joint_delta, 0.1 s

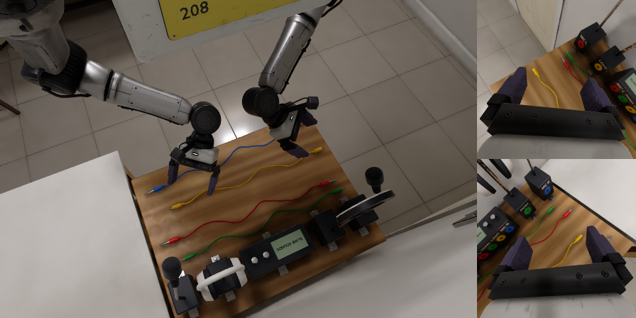R joints -33 15 -51 100 110 82 112, 107 -145 163, 61 -50 -62, -64 -77 0, 94. L joints -34 17 -47 102 114 85 115, 106 186 162, 53 59 -61, 74 -67 0, 94. Torso joints 658. Base. Camera 396 -144 910, -37 17 -91, 40 91 0

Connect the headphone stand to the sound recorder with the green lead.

R497502499511500504493500 L497502500511500504493500 T475 B500500500
